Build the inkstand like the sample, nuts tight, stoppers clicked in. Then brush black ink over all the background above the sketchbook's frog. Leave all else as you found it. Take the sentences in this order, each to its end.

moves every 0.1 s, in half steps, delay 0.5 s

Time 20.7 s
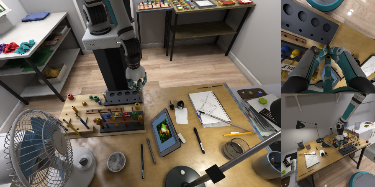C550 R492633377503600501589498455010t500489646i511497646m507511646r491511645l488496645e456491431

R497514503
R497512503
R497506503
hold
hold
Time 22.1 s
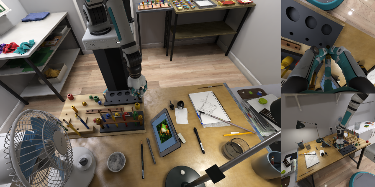C550 R492647377503600501589498455013t500488646i513496646m508513647r490513646l486496646e461498423

Rt500495501m503503500l495499501
Rt500497501r499501501l498500501
Rr501499500
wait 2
R498482501
R498462501
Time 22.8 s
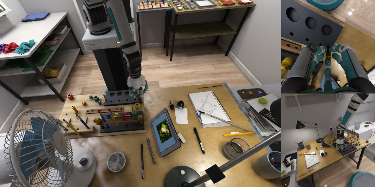C550 R492647377503600501589498455027t500480646i519494646m512517646r486519646l480493646e461498423

R499448502
R498446501
R487458501500502500500
R474472497500504500500
R450482492500508500500
R428488490500512500500
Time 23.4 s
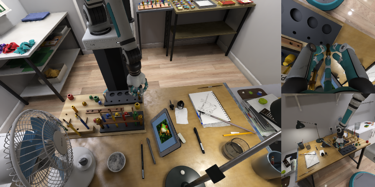C550 R492642377503600501589498455027t500479647i520493646m513518646r487518647l479493647e460496425

R408492486500518500500
R399494483499522502500
R397496483499524502500
R396498485499528502500
R396498485499530502500
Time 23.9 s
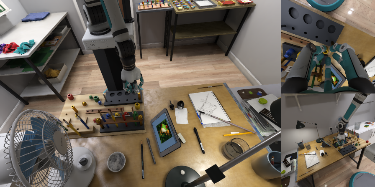C550 R484633375503600501587498451027t500479647i520493646m513518646r487518647l479493647e454490430

R397498483499530502500
R395498482499530502500
R395498482499530502500
R397498483499530504500
R397500483501530504500
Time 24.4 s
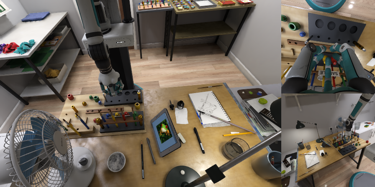C550 R456632370503600500573498432027t500479647i520493646m513518646r487518647l479493647e442488430

R396502485501528502500
R397504483499526502500
R399506483499524502500
R404510485499520502500
R422516488499514502500
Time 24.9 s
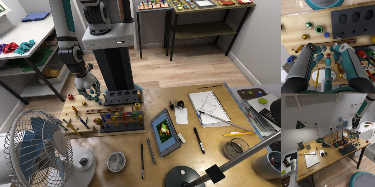C550 R427632365501600500551499414027t500479647i520493646m513518646r487518647l479493647e430488428

R446522493499510502500
R472526496
R492526500
R499516502
hold
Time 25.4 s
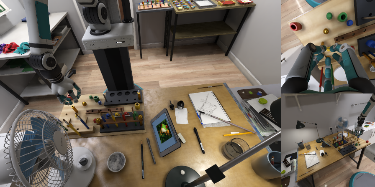C550 R400635360501600500530500405027t500479647i520493646m513518646r487518647l479493647e418492423

R501498502
hold
hold
hold
R499510502
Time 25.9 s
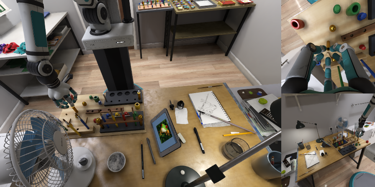C550 R394641359500600500527500404027t500479647i520493646m513518646r487518647l479493647e413497418

R499522502
R500526500
R500524500500502500500
R501522502
R499520502500500500500
R499520502
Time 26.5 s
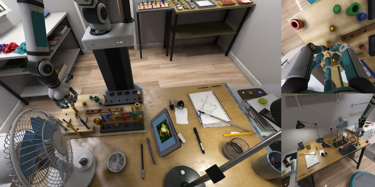C550 R394642359500600500527500404027t500479647i520493646m513518646r487518647l479493647e413497418

R499516502
R499508502
hold
hold
Rt500502500i499500500m499499500r501499500l502500500
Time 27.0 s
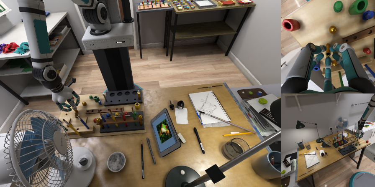C550 R394649359500600500526500404027t500479647i520493646m513518646r487518647l479493647e412501414

Rt500505500i496501500m497496500r503496500l505501500
Rt500505500
Rt500505500i496501500m497496500r503496500l505502500
Rt500505500i496502500m497496500r503496500l505502500
Rt500505500i496502500m497496500r503496500l505502500
Rt500505500i496502501m497496500r503496500l506502500
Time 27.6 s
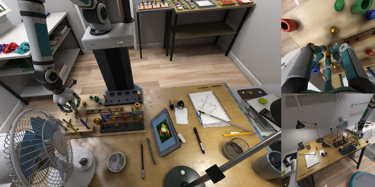C550 R394651359500600500526500404026t500480647i520493646m512517646r487517647l480494647e411503412

Rt500500499i495501500m500500499l501500499
Rt500504497i495501497m496495496r504495496l506502496
Rt500511494i487504492m491487491r509488491l514505491
Rt500516491i481506486m487482487r513482486l522507486
Rt500517490i479507485m486481485r514481485l523508484
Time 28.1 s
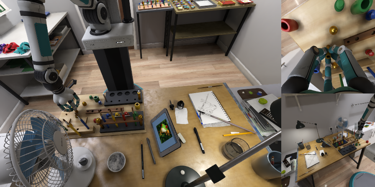C550 R394651359500600500526500404013t500487647i514496647m509512647r491512647l486495648e411503412

hold
Rl522508485
Ri480505486m485482485r513481485
hold
hold
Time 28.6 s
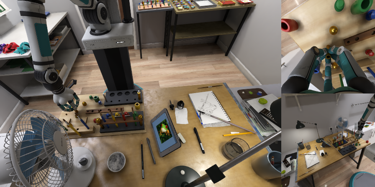C550 R394651359500600500526500404010t500488646i512496646m509511646r492511647l488496647e411503412

R501482502
R501462502
R503438503500496500500
R509418505500490500500m485483485l521509485
R524408509500484500500
R541410516500480500500
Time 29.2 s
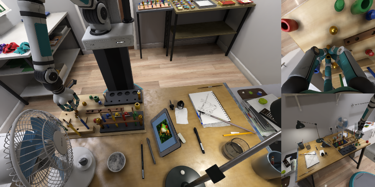C550 R394651359500600500526500404009t500489646i512497646m509511646r492511647l489495646e411503412

R562428522500478500500
R582448528502478499500
R591470530502476499500i480504486r514481484l520510485
R595486532500476500500
R597496532500480500500
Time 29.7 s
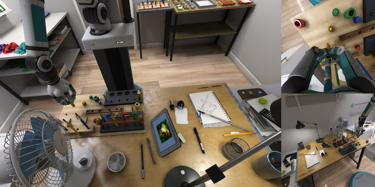C550 R397633360500600500533500406009t500489646i512497646m508511646r492511647l489495646e416493423

R594502534501482498500
R581508530501484498500
R562510522501490498500
R536514512501494498500
R515518506m484483485l520511485
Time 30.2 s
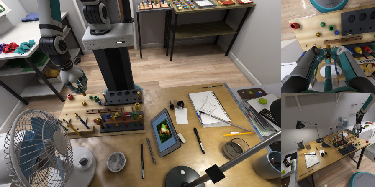C550 R420621367499600500553500415009t500489646i512497646m508511646r492511647l489496646e427484437

R503512503
hold
hold
hold
R497500503496500499500i480503486m484484486
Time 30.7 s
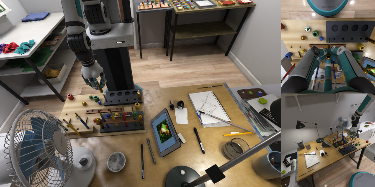C550 R439624374499600500563501422009t500489646i512497646m508511646r492511647l489496646e434483439

R497504503492500500500
R497504503
R498504501
R498506501
R498508501
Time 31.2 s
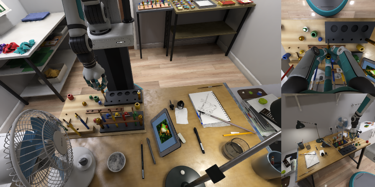C550 R440625374500600500563500423009t500489646i512497645m508511646r492511647l488497646e434484438

R498508501
R499506502
R499502502
Ri480505487m483484486l521509486
hold
